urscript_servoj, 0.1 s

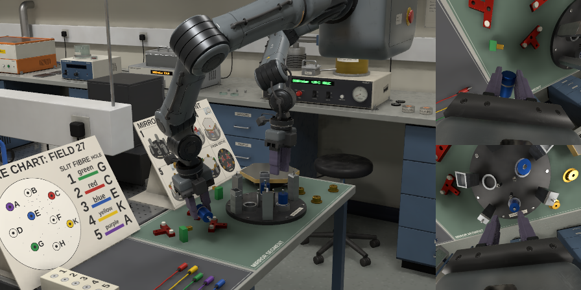R joints 70 3 -116 108 -66 -28 23, 237 28 143, 1 6 -100, -17 -98 -6, 39. L joints 60 69 -108 104 -39 -5 -93, 323 330 102, 0 -29 -96, -50 -83 26, 29. Torso joints 686. Base. Camera -481 1535 695, 51 -82 -27, -85 -52 -2
servoj([1.2284, 0.0463, -2.0298, 1.8840, -1.1513, -0.4924, 0.4005]) # right
rq_move(149) # right
servoj([1.0487, 1.2059, -1.8774, 1.8193, -0.6814, -0.0897, -1.6183]) # left
rq_move(176) # left
set_torso([0.686])
set_base([0.000, 0.000, 0.0000])

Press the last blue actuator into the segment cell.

servoj([1.2591, 0.1289, -1.9654, 1.9306, -1.0216, -0.4814, 0.2497]) # right
rq_move(125) # right
servoj([0.9870, 1.2175, -1.8035, 1.8288, -0.6534, -0.0003, -1.2143]) # left
rq_move(255) # left
